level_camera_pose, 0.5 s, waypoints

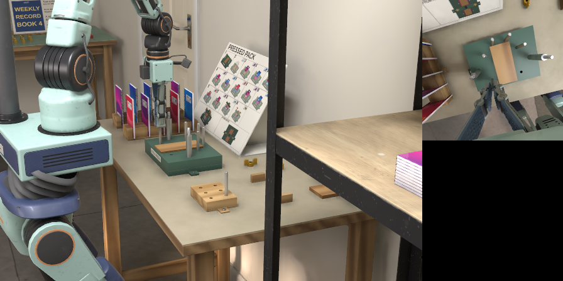R -151 547 1827, 0 100 0, 38 0 -93, 6. Camera 662, 0 32 95, 100 0 0
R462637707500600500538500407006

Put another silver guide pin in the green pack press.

R462642707501600499538499407000
